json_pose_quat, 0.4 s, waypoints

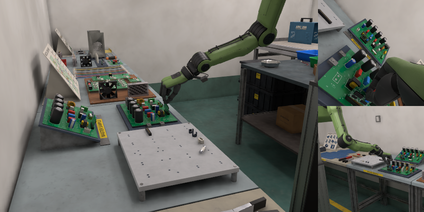R 440 -385 30, 19 -27 -94, 98 -2 20, 0, tips 14 42 124, 17 51 124, 7 43 70, -10 41 63. Base. Camera 795 728 414, -26 -91 -33, -96 28 -2
{"arm": {"position": [0.440, -0.385, 0.030], "rotation": [0.166, 0.714, 0.679, -0.025], "gripper": 0.000, "thumb": [0.014, 0.042, 0.124], "index": [0.017, 0.051, 0.124], "middle": [0.007, 0.043, 0.070], "ring": [-0.010, 0.041, 0.063]}, "base": [0.000, 0.000, 0.000]}

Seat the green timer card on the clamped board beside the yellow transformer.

{"arm": {"position": [0.438, -0.386, 0.025], "rotation": [0.161, 0.714, 0.681, -0.021], "thumb": [0.017, 0.053, 0.120], "index": [0.018, 0.042, 0.121], "middle": [0.007, 0.043, 0.069]}, "base": [0.000, 0.000, 0.001]}
